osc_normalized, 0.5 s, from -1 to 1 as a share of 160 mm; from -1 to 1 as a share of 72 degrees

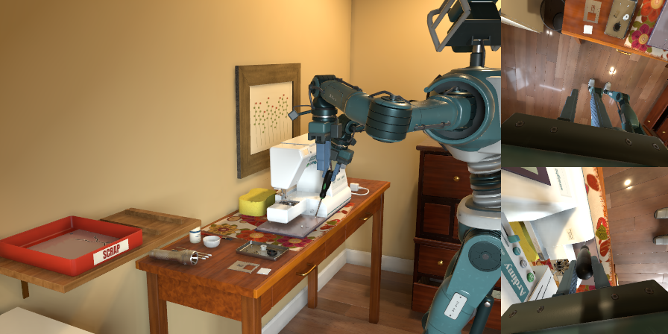R 520 -146 947, 31 -3 -95, -95 -1 -31, 25. L 358 328 1095, 1 0 -100, 1 -100 0, 24. Base. Camera -138 1598 1382, 48 -85 -21, -87 -49 -2

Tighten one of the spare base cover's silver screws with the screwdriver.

[-0.005, 0.007, -0.003, 0.245, -0.024, -0.771, 1.00, 0.000, 0.000, 0.000, 0.000, 0.000, 0.000, 0.55, 0.000, 0.000, 0.000]
